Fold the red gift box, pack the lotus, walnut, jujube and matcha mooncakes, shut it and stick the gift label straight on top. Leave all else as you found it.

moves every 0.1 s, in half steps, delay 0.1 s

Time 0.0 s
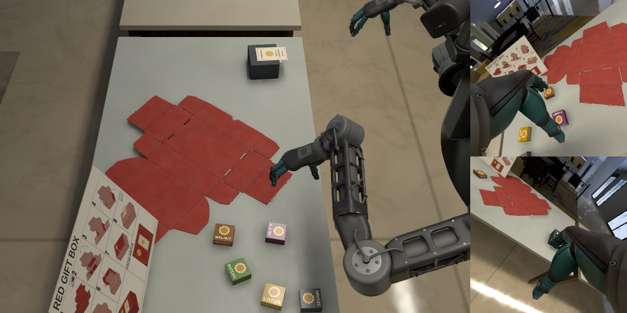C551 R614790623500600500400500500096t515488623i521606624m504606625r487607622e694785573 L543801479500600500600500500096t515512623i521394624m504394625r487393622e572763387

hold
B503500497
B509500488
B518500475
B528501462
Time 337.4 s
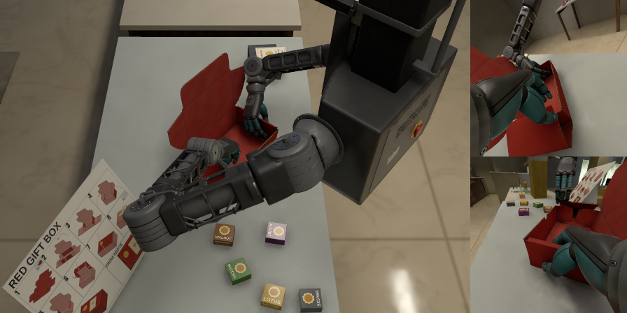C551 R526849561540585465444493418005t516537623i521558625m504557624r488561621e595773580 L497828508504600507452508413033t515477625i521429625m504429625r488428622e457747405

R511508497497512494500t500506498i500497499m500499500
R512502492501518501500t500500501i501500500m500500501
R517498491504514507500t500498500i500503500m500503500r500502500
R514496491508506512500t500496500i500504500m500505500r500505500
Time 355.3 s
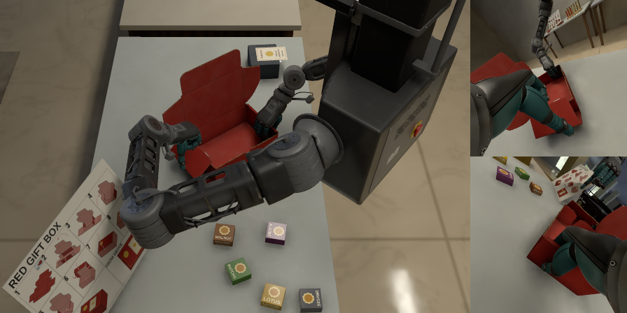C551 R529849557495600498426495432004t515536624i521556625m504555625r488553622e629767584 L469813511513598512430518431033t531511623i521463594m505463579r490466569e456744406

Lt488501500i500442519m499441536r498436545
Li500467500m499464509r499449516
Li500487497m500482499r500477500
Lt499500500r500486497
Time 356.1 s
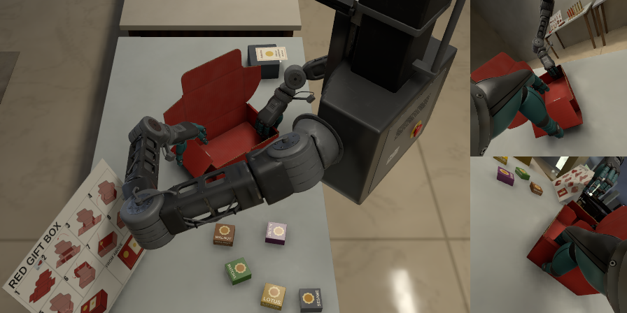C551 R531849558495600498426495433004t515536624i521556625m504555625r488553622e630766584 L470814512514598514432520430084t515504625i521406627m504405625r488405622e456745406

R535498527 L519524521516490485500i500500499m500505500r500505500
R535500527 L519526523518488484500t500497500i500503500m500505500
R536500528 L521526525521488484500t500497500m500502500
R539500528 L524526525522488485500t500491500i500506500m500502500
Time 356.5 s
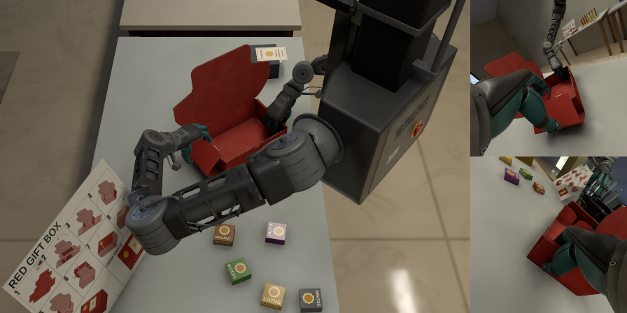C551 R538849564495600498426495433004t515536624i521556625m504555625r488553622e636762585 L474818517524593528441537428069t515495625i521410626m504411625r488411622e458750405

R536498528 L522528523521486487500t500498500i501500500r500501500
R533500526 L521526522519486485500t500502500i500500499m500501500
R528500520 L519526521518488487500i500499500
R516500512 L518522519518490489500
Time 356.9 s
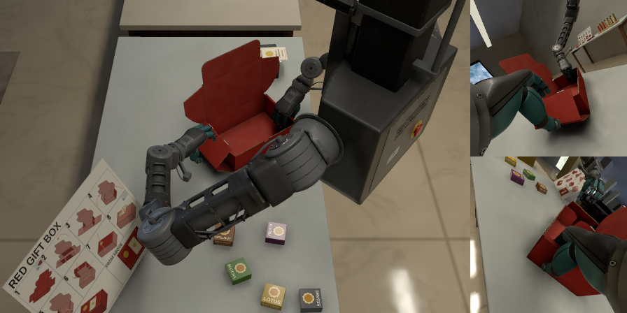C551 R546849569495600498426495433004t515536624i521556625m504555625r488553622e641758585 L479823522530585544453553429065t515492625i521412625m504412625r488412622e463760405

L515518516515492492500e534548499
L509510508510494495500t500501500
L503504503
hold
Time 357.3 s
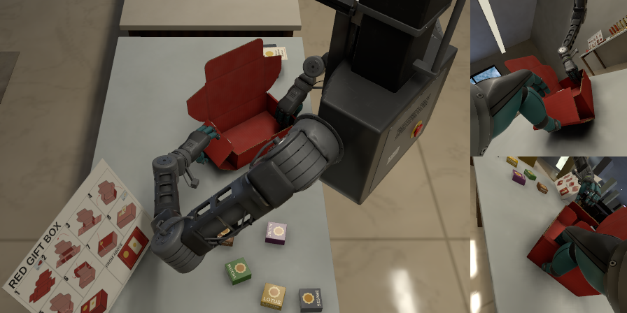C551 R547849570495600498426495433004t516536624i521556625m504555625r488553622e643757585 L482826525532579553459562432067t515494625i521412626m504412625r488412622e469769404

hold
L502522504507500496500
L503542506515498490500e547558514
Rt501514495i499491496r500497499 L506548508519496488500e563570518
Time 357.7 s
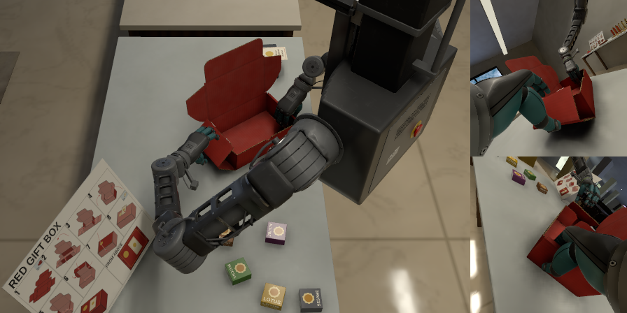C551 R547849570495600498426495433004t516536624i521556625m504555625r488553622e643757585 L481828526532578554460563434067t515494625i521412626m504412625r488412622e471771405

L509544511517494491500e560562523
L522532523511496494500e553550525
L537518531506500497500e539536525
L538498530499504501500
